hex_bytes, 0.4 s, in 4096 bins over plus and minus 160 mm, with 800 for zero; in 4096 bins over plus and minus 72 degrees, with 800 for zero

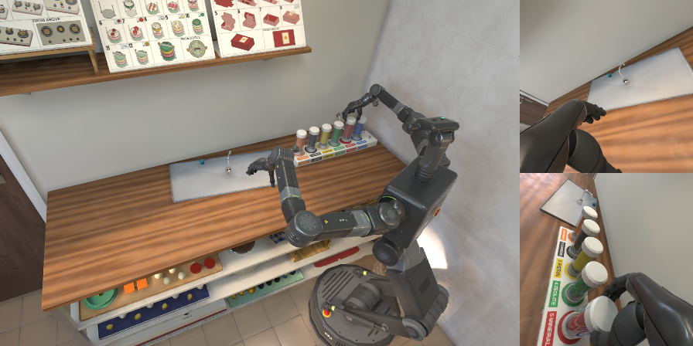R 601 1041 1642, 0 100 0, -99 0 12, 50, tips 15 13 124, 24 78 125, 6 78 126, -10 43 56, -22 42 51. L 57 955 1010, 0 100 0, 69 0 -72, 96, tips 15 12 123, 21 -106 124, 4 -106 125, -13 -107 122, -28 -104 102. Base. Camera 2064, 3 68 74, 100 -4 0

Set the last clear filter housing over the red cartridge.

8067FF8467FF8027FBA2F800800800800800800800800800800800800800800800800800800800800800000800800800800800800800800800800800800800800800800800800
